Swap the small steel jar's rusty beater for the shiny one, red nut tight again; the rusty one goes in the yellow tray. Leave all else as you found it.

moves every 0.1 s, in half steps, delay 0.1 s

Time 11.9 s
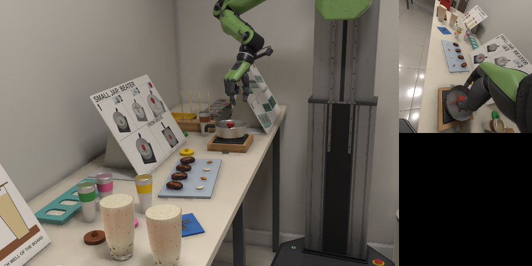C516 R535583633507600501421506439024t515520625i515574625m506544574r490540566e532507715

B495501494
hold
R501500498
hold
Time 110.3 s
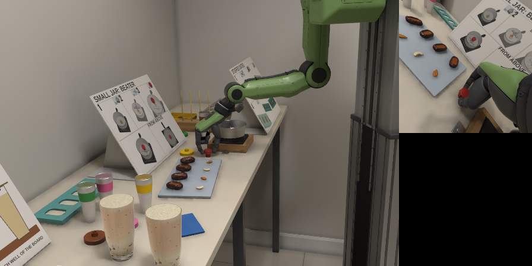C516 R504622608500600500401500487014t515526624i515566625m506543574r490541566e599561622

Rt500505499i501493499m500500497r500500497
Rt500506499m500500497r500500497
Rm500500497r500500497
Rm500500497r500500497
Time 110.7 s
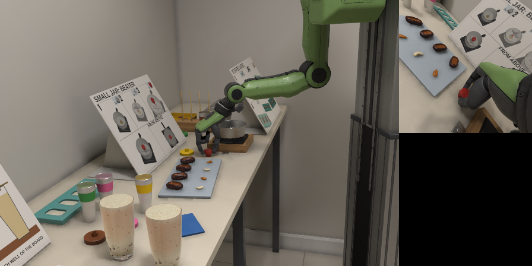C516 R504622608500600500401500487013t515526624i515565625m506543570r490541561e599561622

R500490500
R500474500t501507499m500501498r500501498
R501456504499504504500
R502442513497508509500
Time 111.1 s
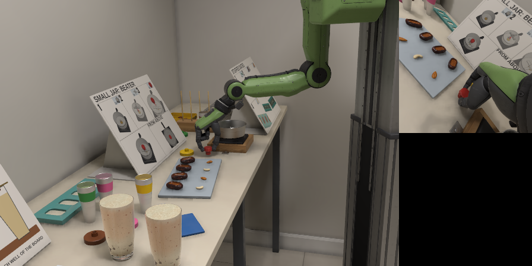C516 R504618608500600500401500488014t515526624i515565625m506544567r490541558e600561622

R506430525495512513500
R510422537495514513500
R515422548498514512500
R524426553501512511500
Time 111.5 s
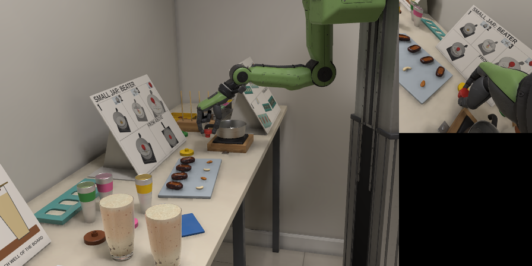C516 R505603614490599497401490497014t515526625i515565625m506544566r490542558e605561627

R537436557502510507500
R551452560506508502500
R560476559506510494500
R566498554503512486500
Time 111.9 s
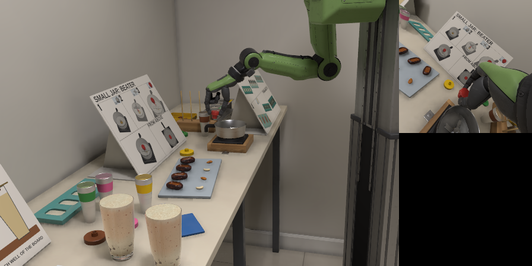C516 R514591626487599501401487503014t515526625i515565625m506544566r490542558e614558642

R558520541500514483500
R541536527497514484500
R526542515496512486500
R512536508
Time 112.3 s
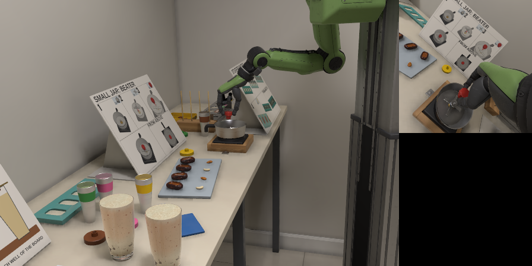C516 R525596634498600501401498513014t515526625i515565625m506544566r490542558e621553652

R505526504499502496500
hold
hold
hold
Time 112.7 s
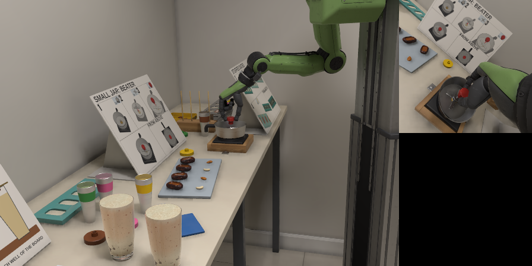C516 R526600635501600500401501515014t515526625i515565625m506544566r490542558e622553652

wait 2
R498504499
R498510499
R498512499499498502500
R498512499
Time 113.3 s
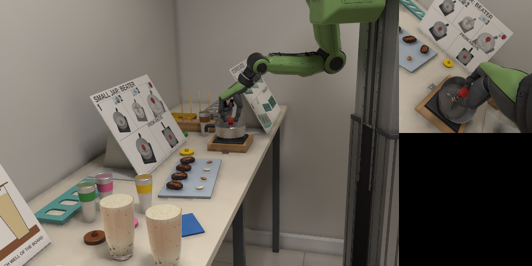C516 R526601635500600500401500515014t515526625i515565625m506544566r490542558e622553651

R500512500
R500510500
R500510500500498500500
R501508498
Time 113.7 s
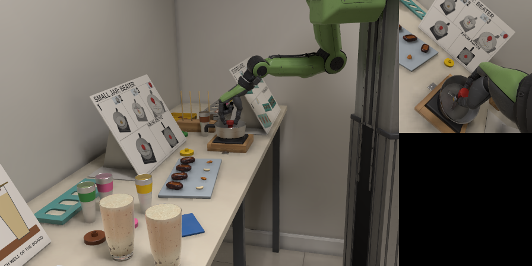C516 R526604635500600500401500514014t515526625i515565625m506544566r490542558e622553651

R501504498
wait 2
Rt501506499i501494499m500500501r500500501
Rt500498500i500502500m500500502r500500502
Rt499495500i500505500m500500503
Rt495496500i505504500m500500503r500499502
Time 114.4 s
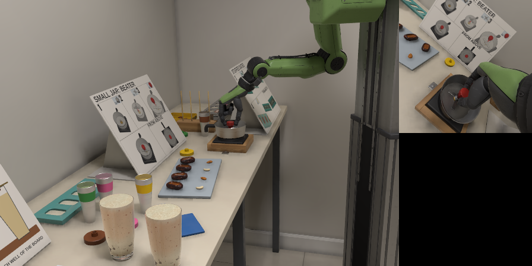C516 R526605635500600500401500514015t515525625i515567626m506544568r490542559e622553650

Rt489500500i511500500r500499502
Rt485506500i515494500m500500502r500500502
Rt486508500i512492500m500500502r500500502
Rt494508500i505492500
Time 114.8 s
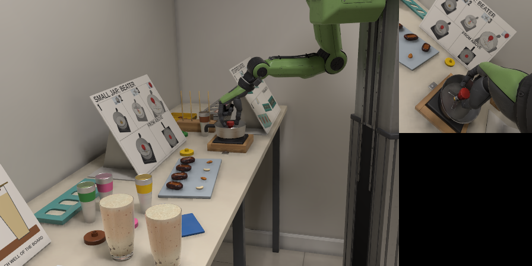C516 R526605635500600500401500514014t501526625i529566626m506544571r490541562e622553650

Rt502509500i498492499m500500501r500500501
Rt507509499i495491498m500500501r500500501
Rt508506500i495494498
Rr500500501
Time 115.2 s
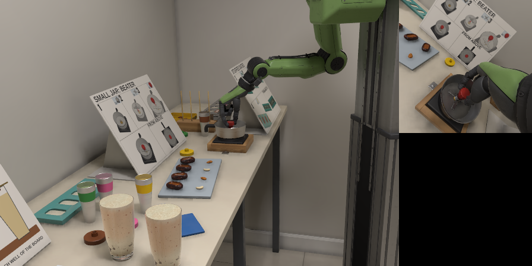C516 R526605635500600500401500514003t499533625i530558625m506544572r490541563e622553650

Rt508504500i496497499
Rt509503499i495497498m500500501
Rt511503499i494498498
Rt512504498i493497498
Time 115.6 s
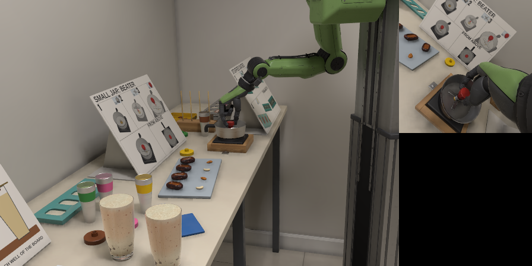C516 R526605635500600500401500514007t503530625i527561625m506544573r490541564e622553650

Rt512505498i492496498
Rt511507498i493495498
Rt509508498
Rt505500500i497501500r500500501
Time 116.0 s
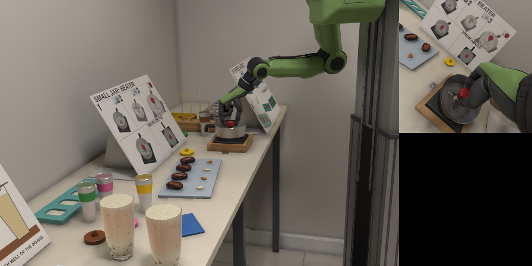C516 R526605635500600500401500514013t513526625i517565625m506544573r490541564e622553650

Rt503498500i498503500
Rt503496500i499505500
Rt498497500i501504500
Rt491499500i508501500
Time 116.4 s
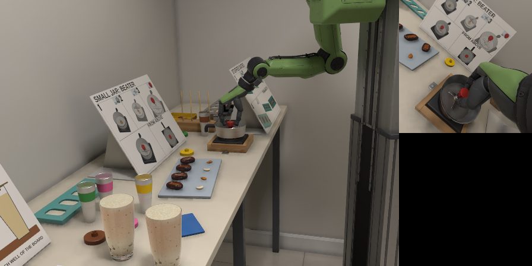C516 R526605635500600500401500514018t517523625i515569625m506544573r490541565e622553650

Rt484504500i514496500
Rt484508500i516492500
Rt490509500i509492500
Rt499509499i502492499
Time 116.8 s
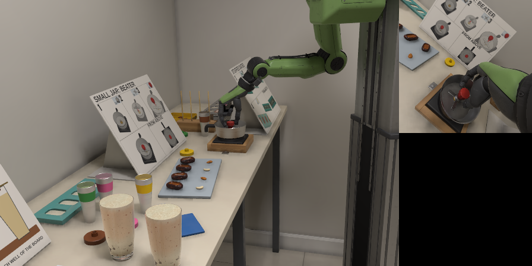C516 R526605635500600500401500514012t499527625i532564626m506544573r490541565e622553650

Rt505509499i495491498
Rt507508499i494492498
Rt508504500i496495499
Ri496496499
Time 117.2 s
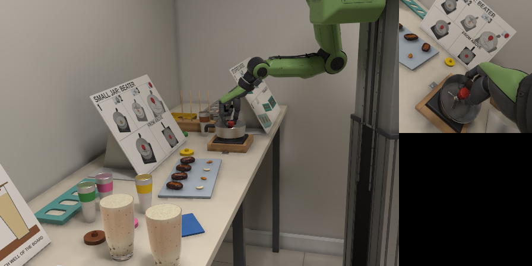C516 R526605635500600500401500514003t500533624i529558625m506544573r490541565e622553650

Rt509503500i495497499
Rt510503499i494497498
Rt511504499i493497498
Rt512505499i493496498
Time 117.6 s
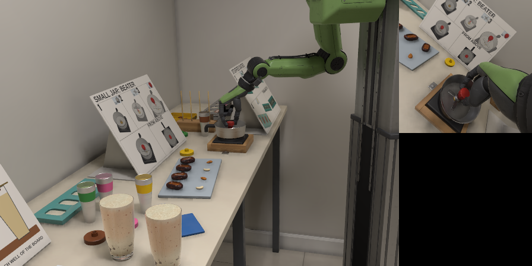C516 R526605635500600500401500514008t504529624i525561626m506544573r490541565e622553650

Rt512506498i493495498
Rt511507498i494494498
Rt509508498
Rt504499500i498502500
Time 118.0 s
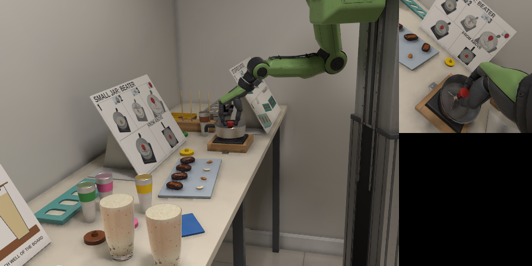C516 R526605635500600500401500514013t514526625i516565625m506544573r490541565e622553650

Rt503496500i499505500
R500500500t501496500
Rt494497500i505502500
Rt486502500i512498500
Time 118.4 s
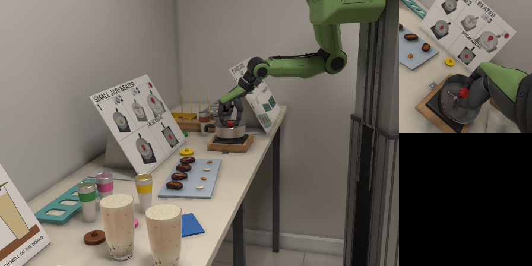C516 R526605635500600500401500514019t516523625i515569626m506544573r490541565e622553650

Rt483506500i516494500
Rt487509500i512492500
Rt495509500i505492500
Rt503509500i498492499
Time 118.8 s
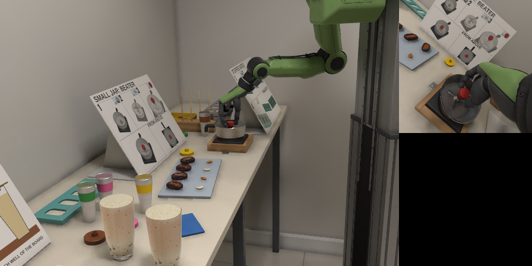C516 R526605635500600500401500514010t498529625i532563626m506544573r490541565e622553651

Rt507509499i495491498
Rt508505500
Ri496496499
Rt508503499i495497498
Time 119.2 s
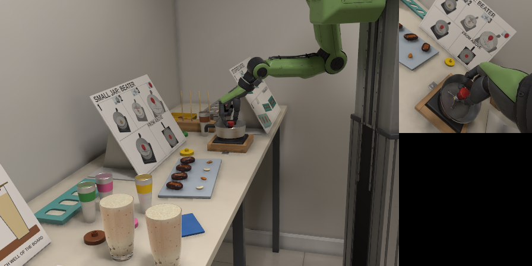C516 R526605635500600500401500514003t500533625i530558625m506544573r490541565e622553651

Rt509503499i494497498
Rt511503499i493497498
Rt512504499i493496498
Rt512505498i493495498
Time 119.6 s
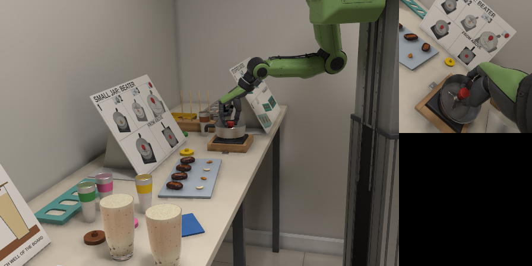C516 R526605635500600500401500514010t505528625i524563626m506544573r490541565e622553651

Rt511507498i493494498
Rt509508498
Rt505500500i497501500
Rt503497500i499504500
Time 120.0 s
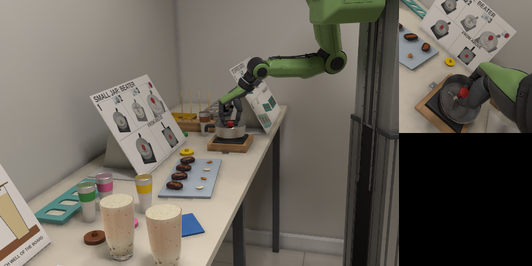C516 R526605635500600500401500514014t515526625i515565626m506544573r490541565e622553651

Rt502496500i499505500
Rt497497500i503503500
Rt490500500i510500500
Rt483505500i515495500
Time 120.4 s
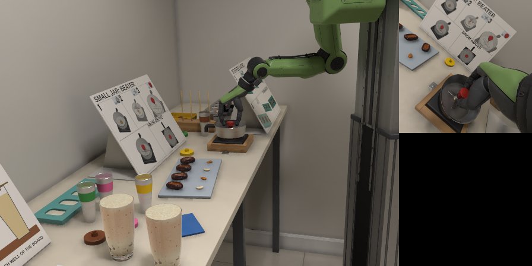C516 R526605635500600500401500514020t514522625i517569626m506544573r490541565e622553651

Rt484508500i515492500
Rt492509500i508492500
Rt501509499i500492499
Rt506509499i494491498
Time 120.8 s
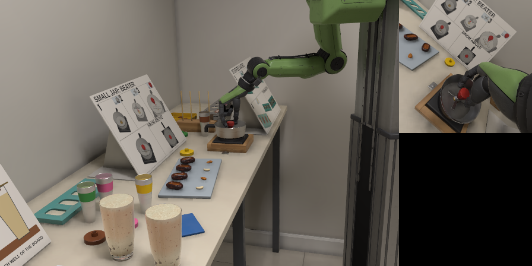C516 R526605635500600500401500514008t498530625i533561626m506544573r490541565e622553651

Rt507508499i494492498
Rt507504500i496496499
Rt508503500i496496499
Rt509503500i495497498
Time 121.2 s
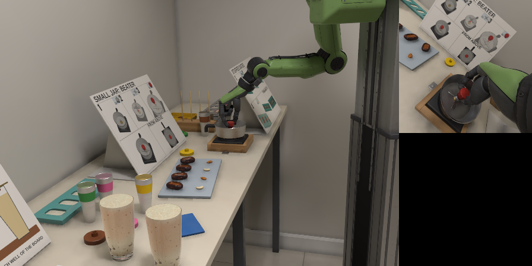C516 R526605635500600500401500514004t500533625i529558626m506544573r490541565e622553650

Rt510503499i494497498
Rt511504499i493497498
Rt512505498i493496498
Rt512506498i493495498
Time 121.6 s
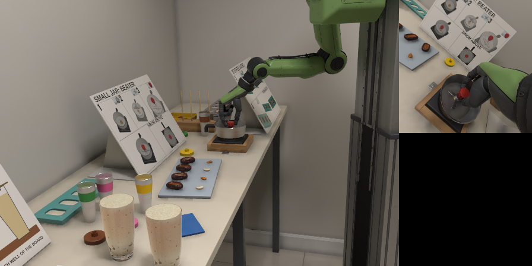C516 R526605635500600500401500514011t507528625i523563626m506544573r490541565e622553650

Rt510507498
Rt508508498i497493498
Rt504498500i498503500
Rt503496500i498505500
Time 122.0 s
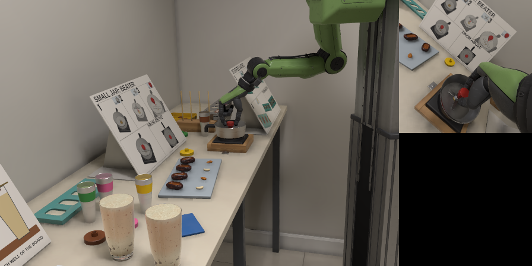C516 R526605635500600500401500514014t515526625i515565626m506544573r490541565e622553651

Rt500496500i500505500
Rt493498500i507502500
Rt485503500i513497500
Rt483507500i516493500
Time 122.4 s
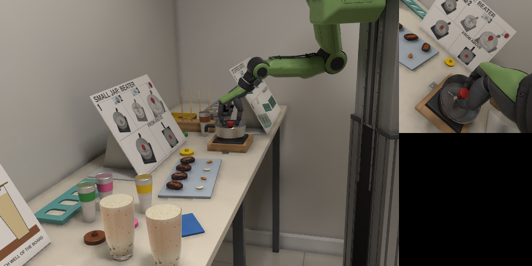C516 R526605635500600500401500514020t512522625i519569626m506544573r490541565e622553651

Rt488509500i511492500
Rt497509500i503492499
Rt504509500i496491499
Rt507509499i494491498
